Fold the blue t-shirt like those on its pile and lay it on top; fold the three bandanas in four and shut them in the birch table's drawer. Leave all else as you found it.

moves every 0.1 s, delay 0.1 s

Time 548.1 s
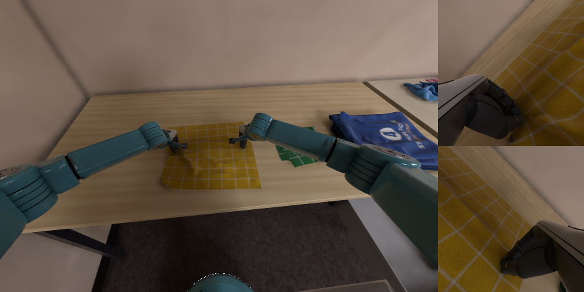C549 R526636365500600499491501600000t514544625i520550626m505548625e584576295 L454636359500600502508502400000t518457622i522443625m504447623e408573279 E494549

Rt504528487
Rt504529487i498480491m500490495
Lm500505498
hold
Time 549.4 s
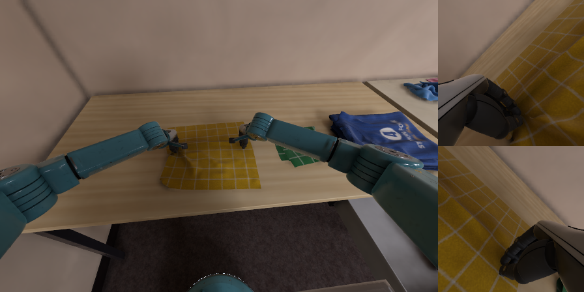C549 R527634364500600500493500600001t515539625i521554625m504555625e585576294 L454636359500600502508502400000t518457622i522443625m504448623e408573279 E494549

R500497497t500492500i500508500m500508500
R500499496t500497500i500502500m500503500
R500499495t501493500i500507500m500508500
R500500496t501497500i500503500m500502500
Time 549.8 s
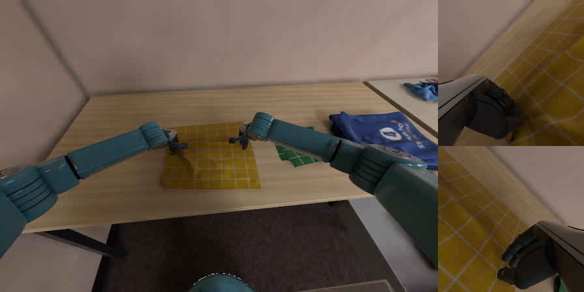C549 R527633363500600501493499600016t515531625i522562626m504563626e587576294 L454636359500600502508502400000t518457622i522443625m504448623e408573279 E494549

R501502498t500493500i500507500m500507500
R500504499t500489500i500511500m500511500
R500505500t500488500i500512500m500512500
R499506500
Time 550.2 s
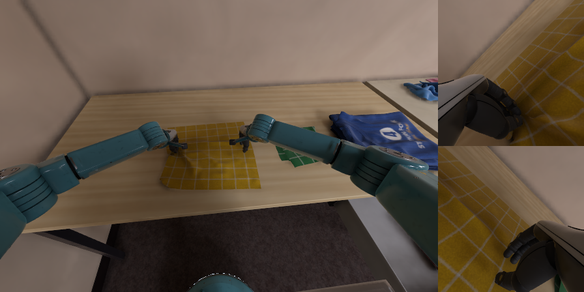C549 R527634362500600501493499600036t515522625i522572626m504573626e587576293 L454636359500600502508502400000t518457622i522443625m504448623e408573279 E494549

R500506500
R500506500
R500505501
R500504500
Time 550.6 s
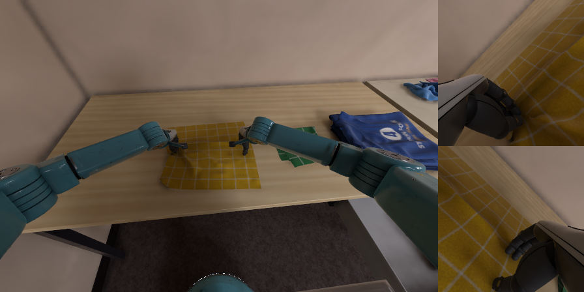C549 R527636362500600501493499600043t515517625i522576626m504576625e586577293 L454636359500600502508502400000t518457622i522443625m504448623e408573279 E494549

R500504500
hold
Ri499500500m500501500
hold
Rt501502500i500499500m501500500
Rt501507499i500496499m500498499
Rt501511499i500494499m500497500
Rt501512498i500493499m500496499
Rt501511498i500494499m500496499
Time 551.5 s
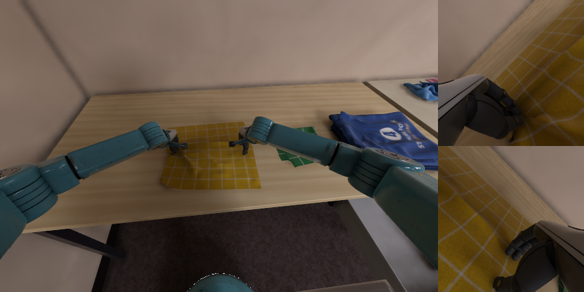C549 R527636362500600501493499600035t515523624i521571625m504574625e586577293 L454636359500600503508502400000t518457622i522443625m504448623e408573279 E494549

Rt501511498i500493499m500495499
Rt500506499i500495499
R501503499500500500500t500502500i500498500
Ri500499501m500498501
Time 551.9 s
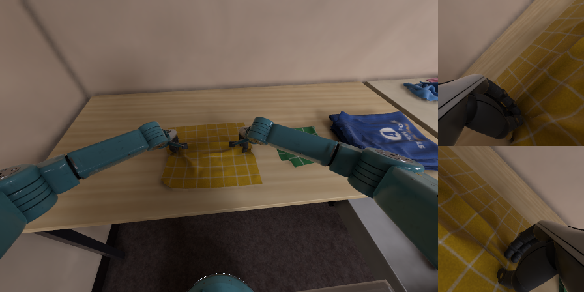C549 R527636362500600501493499600019t516533622i521565624m504569624e586577293 L454636359500600502508502400000t518457622i522443625m504448623e408573279 E494549

Rt499498501i500500501m500499501
Rt499497502
Rt500501501i500498500m500498500
Rt500501500
Rt500505499i500495499m500496500
Rt500506499i500495499
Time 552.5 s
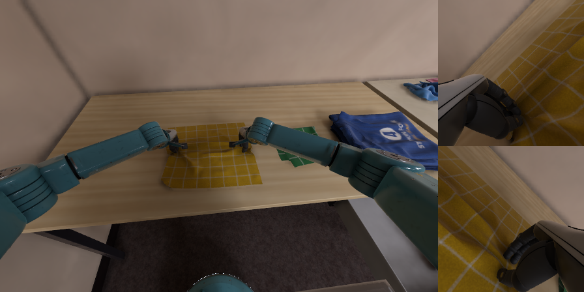C549 R527636362500600501493499600018t516532623i521564625m504566625e586577293 L454636359500600502508502400000t518457622i522443625m504448623e408573279 E494549

Rt501511497i500492498m500495499
Rt501512496i500492498m500495499
Rt501515494i499490496m500494498
Rt501512495i499491497
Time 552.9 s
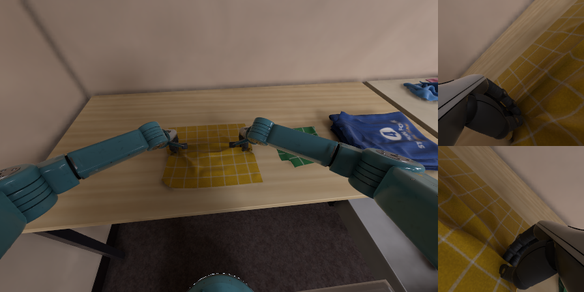C549 R527636362500600501493499600002t516542621i521557623m504560623e586577293 L454636359500600502508502400000t518457622i522443625m504448623e408573279 E494549

Rt502514495i499490497m500495499
R500502500t502514494i500489496
Rt502515494i500488496m500495499
Rt502516493i500487495m500495498
Rm500495498
